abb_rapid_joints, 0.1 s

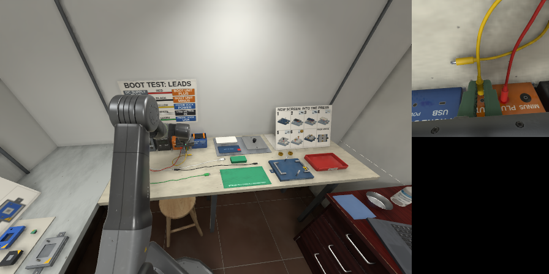R joints 59 52 70 5 35 -11, 362 -603 46, 25 -30 -92, 78 62 0, 9. Torso joints 460. Base. Camera -123 -77 666, 42 -68 -60, -85 -53 0
MoveAbsJ [58.8,52.3,70.1,5.3,34.8,-11.2], vmax, fine, tool0;
g_MoveTo 9.2;
Set_torso [460.0];
Set_base [0.0,0.0,0.0];

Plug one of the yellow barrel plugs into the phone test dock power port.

MoveAbsJ [58.6,52.5,70.0,4.3,34.2,-9.3], vmax, fine, tool0;
g_MoveTo 0.0;
